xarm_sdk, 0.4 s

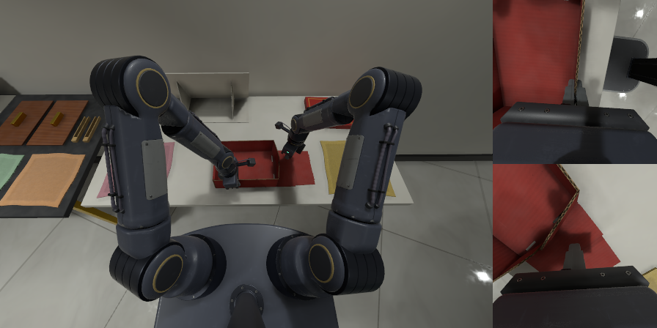R 505 -188 43, 2 6 -100, 82 -58 -2, 0. L 368 37 55, 3 -21 -98, -100 -3 -3, 2. Base. Head 0 60. Camera 40 -1 777, 50 0 -87, 0 -100 0
right.set_servo_cartesian([505.0, -187.6, 42.6, -178.7, -3.4, 54.7])
right.set_gripper_position(0)
left.set_servo_cartesian([367.5, 36.7, 55.4, -178.5, -12.0, -88.7])
left.set_gripper_position(18)
base.move(0.0, 0.0, 0.0)
head.move(0.0, 59.9)

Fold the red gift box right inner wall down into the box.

right.set_servo_cartesian([532.6, -186.3, 47.3, -179.0, -4.6, 71.1])
right.set_gripper_position(309)
left.set_servo_cartesian([367.5, 36.9, 55.5, -178.5, -12.0, -88.7])
left.set_gripper_position(24)
base.move(0.1, 0.2, 0.0)
head.move(0.0, 59.8)
